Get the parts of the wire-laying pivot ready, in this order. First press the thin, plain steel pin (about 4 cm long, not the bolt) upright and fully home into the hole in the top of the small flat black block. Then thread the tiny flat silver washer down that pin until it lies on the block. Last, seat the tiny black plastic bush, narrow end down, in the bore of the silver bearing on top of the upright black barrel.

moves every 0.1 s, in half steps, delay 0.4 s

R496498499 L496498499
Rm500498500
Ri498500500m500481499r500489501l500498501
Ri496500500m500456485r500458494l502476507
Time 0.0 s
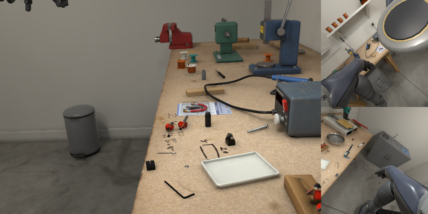C521 R443497391508599506486507401096t515488623i521606624m504606625r487607622l472604602e398484465 L407505497504600492405506531096t515512623i521394624m504394625r487393622l472396602e334515524

Ri495500500m502446462r502437467l506446496 L497500501
Rm502460457r503451448l507440468
Ri498500500m502484470l505463455
Rl501490466
Rm500499494l500500486
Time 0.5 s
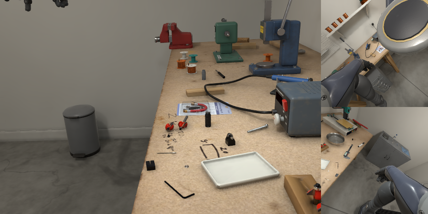C521 R443496391508599506486507401085t515488623i518605624m504571617r487575620l473588608e398484465 L407505496504600492405506531096t515512623i521394624m504394625r487393622l472396602e334514524

Rt500501500i500499500m500500496r500500495l500501494
R503508499499500497500t500509501i500491501m500500497
R513520498499500496500t500514501i500488501
R525538496498498493500t500514499i500485495
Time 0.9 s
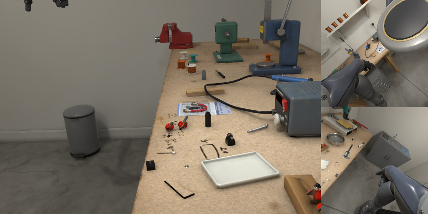C521 R443496391508599506486507401072t515488623i515605624m506544578r490540571l479538564e398484465 L407505497504600492405506531096t515512623i521394624m504394625r487393622l472396602e334515524

R537554492497498490500t500512493i500486489
R543560492496500488500t500513485i500487483
R543562492497500486500t501510485i501489488
R543562492497498486500t501511489i501490494
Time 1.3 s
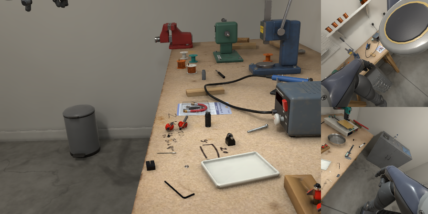C521 R445500391510599506486507401055t515499624i515594625m506544575r490540566l479539560e398485465 L407505497504600492405506531096t515512623i521394624m504394625r487393622l472396602e334515524

R543562492497498486500t501511495i501490499
R543562492497498486500t501510498i502488500
R541562491496498488500t501509500i501490500e495544483
R543560492496498488500t501506500i501495500e497544480
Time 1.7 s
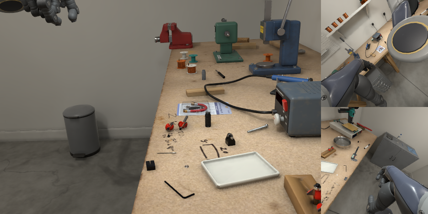C521 R456514389519598503488506401030t516515609i516576608m506544575r490540566l479539560e397494463 L407505497504600492405506531096t515512623i521394624m504394625r487393622l472396602e334515524

R543562492498498487500t500504500i500497500
R543562492498498487500t500501500i501497499
R543562492497498486500t500504497i502489495m500500498r500501498l500501498
R543562492497498486500t500503500i500499500m501500500r500501500l501500500
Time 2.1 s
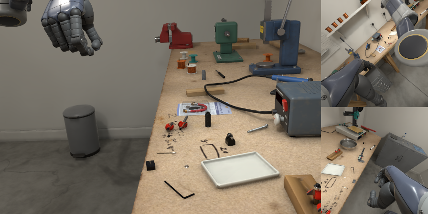C521 R466528387528596501490504401011t517527607i518563608m506544574r490540566l479539560e396503460 L407505497504600492405506531096t515512623i521394624m504394625r487393622l472396602e334515524

R543564492496498488500t501505498i500498499m500500499r500500499l501500500
R543574492496498488500t500501501i499505502m500500501r500500501l500500501
R543586492497500486500t500500501
R536590494498500489500i499503502
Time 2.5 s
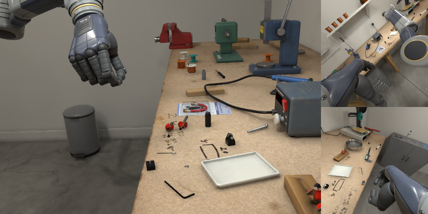C521 R477542385537593499492503400003t518532605i519555605m506544573r490540565l478539559e396510456 L407505497504600492405506531096t515512623i521394624m504394625r487393622l472396602e334515524

R525584494497498490500
R514560497
R504532499
R497512501 L496498501
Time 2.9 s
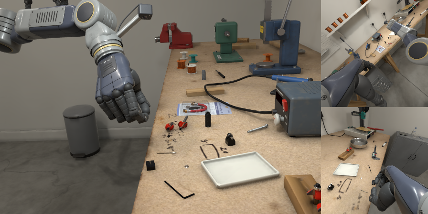C521 R488560384545589497492501400003t518534606i518560607m506544574r490540566l479539560e396518449 L407505497504600492405506531096t515512623i521394624m504394625r487393622l472396602e334515524

hold
hold
hold
hold
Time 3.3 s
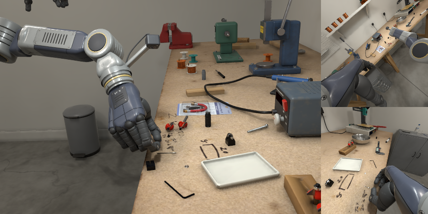C521 R491572383548588497493500400004t518534606i518560608m506544574r490540566l479539560e396523444 L407505496504600492405506531096t515512623i521394624m504394625r487393622l472396602e334515524

hold
hold
hold
hold
R498498499
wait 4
R496496501
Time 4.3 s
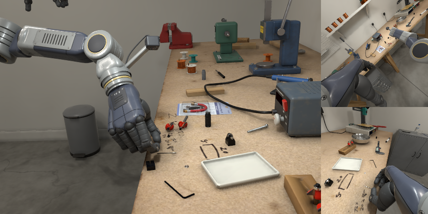C521 R491572383548588497493500400004t518534606i518560608m506544574r490540566l479539560e396523444 L407505497504600492405506531096t515512623i521394624m504394625r487393622l472396602e334514524

hold
R496496501
R496496501
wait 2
Rt500502500i500499500
Rt500506498i501495498m500500499r500500499l500500499
Rt500503500i501497500m499500500r499500500l501500500
Rt500505497i501494497m500500499r500500499l500500499
Rt500499501i500500501m500500501r500500501l500499500
Rt500502498i500496498m500500499r500500499l500500499
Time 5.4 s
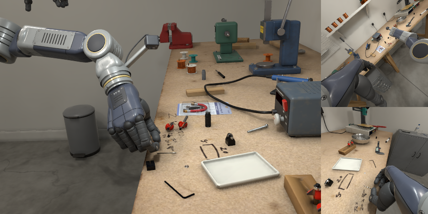C521 R491572383548588497493500400003t518534606i518560608m506544574r490540566l479539560e395523444 L407505497504600492405506531096t515512623i521394624m504394625r487393622l472396602e334514524

Rt500496501i500502501m500500501r500500501l500500501
Rt500498501i500502501
hold
Rt500500501
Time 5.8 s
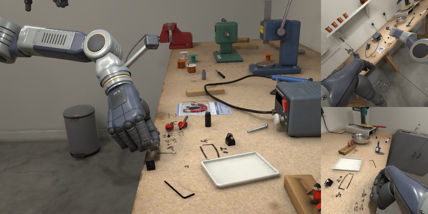C521 R491572383548588497493500400000t518538605i519555607m506543574r490540566l478539559e395523444 L407505497504600492405506531096t515512623i521394624m504394625r487393622l472396602e334514524

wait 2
R500504500
R502510501498502499500
R504512501
R504512501498502499500
R504510501
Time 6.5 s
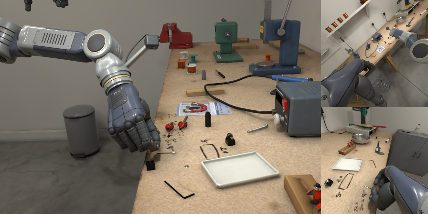C521 R491572383548588497493500400000t518537606i519557608m506544574r490540567l478539560e395523444 L407505497504600492405506531096t515512623i521394624m504394625r487393622l472396602e334514524

R502508501498500499500
R500504500
hold
hold
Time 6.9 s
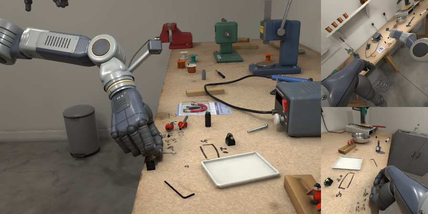C521 R492575383548588495492499400000t518537606i519557608m506544574r490540567l478539560e396524442 L407505497504600492405506531096t515512623i521394624m504394625r487393622l472396602e334514524

hold
R497500501
hold
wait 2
R496500499
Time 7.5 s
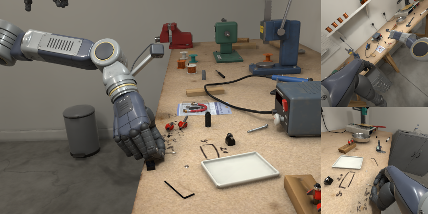C521 R493576383548587494492498400000t518537606i519557608m506544574r490540567l478539560e397524441 L407505497504600492405506531096t515512623i521394624m504394625r487393622l472396602e334514524

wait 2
Rt499504500i500495500
hold
Rt499504500i500495500
Rt500503501
R497500501t500501500i500499499
Rt500500499m500500499r500500498l501500499
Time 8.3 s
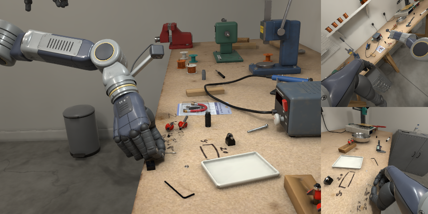C521 R493576383548587494492498400000t518537606i519556608m506544574r490540567l478539560e397524441 L407505497504600492405506531096t515512623i521394624m504394625r487393622l472396602e334514524

Rt500500499i501497498m500500498l501500498
Rm500500497r500500497
Rl500500498
hold
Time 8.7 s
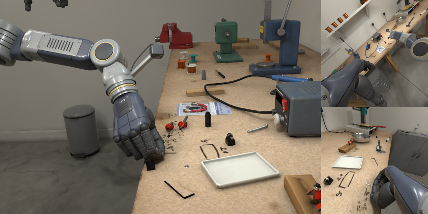C521 R493576383548587494492498400000t518540607i519553609m506543574r490540567l478539560e397524441 L407505497504600492405506531096t515512623i521394624m504394625r487393622l472396602e334514524

hold
R497496501t500503499i501496498m500500499r500501499
R497492501t500505498i501494497m500500497r500500497l501501498
R498488499t500504498i500495497r500500497
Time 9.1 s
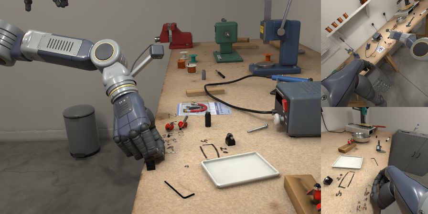C521 R493576383548587494492498400000t518540606i519553608m506544572r490540564l479539558e397524441 L407505496504600492405506531096t515512623i521394624m504394625r487393622l472396602e334514524

R498486499t500503499i500497498m500500497r500500497l500501498
Rt500502499r500501498l500501498
Rl500500499
Rr500501500
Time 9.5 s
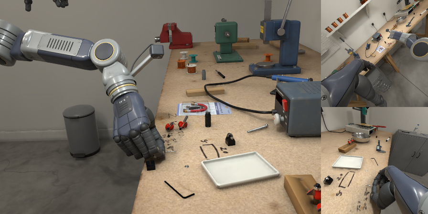C521 R493576383548587495492498400000t518540606i520552608m506544570r490541562l479540556e397524442 L407505497504600492405506531096t515512623i521394624m504394625r487393622l472396602e334514524

Rm500500501
hold
hold
R496488499
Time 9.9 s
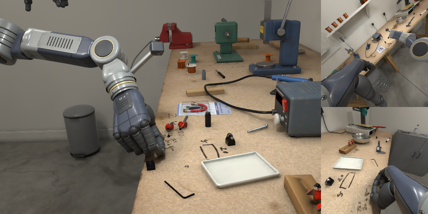C521 R493575383548587494492498400000t518540606i520552608m506544567r490541559l479541554e397524442 L407505497504600492405506531096t515512623i521394624m504394625r487393622l472396602e334514524

R496478499497500501500
R494464498496496505500
R493454495492490510500
R493458491486484514500
R491468488482480519500
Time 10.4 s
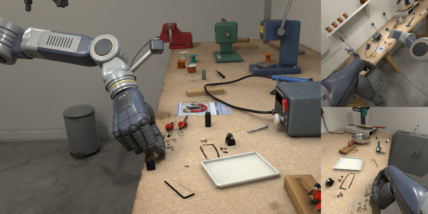C521 R493573383548587494492498400000t518540606i520552608m506544568r490542560l479540554e397523442 L407505497504600492405506531096t515512623i521394624m504394625r487393622l472396602e334514524

R492480487481478523500
R492488487479478522500
R492492487480478520500
R491490488480478520500
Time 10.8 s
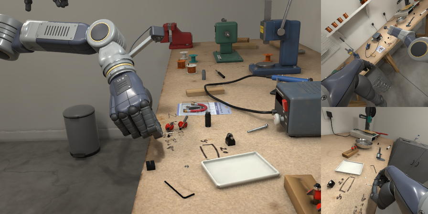C521 R492565382541591491502489401000t518540606i520552608m506544568r490542560l479540554e397521444 L407505497504600492405506531096t515512623i521394624m504394625r487393622l472396602e334514524

R493490489480478520500
R493490489482478521500
R493492489482478521500
R495492490480478520500
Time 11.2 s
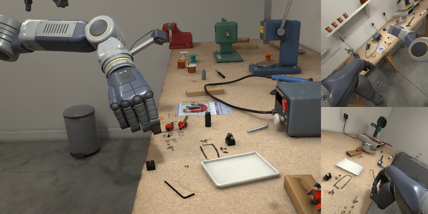C521 R490563378527595483521477405000t518540606i520552608m506544568r490542560l479540554e397522444 L407505496504600492405506531096t515512623i521394624m504394625r487393622l472396602e334514524

R495492490480478520500e496512492
R495490492482478521500e496510492
R495490492482478521500
R495492492480478520500
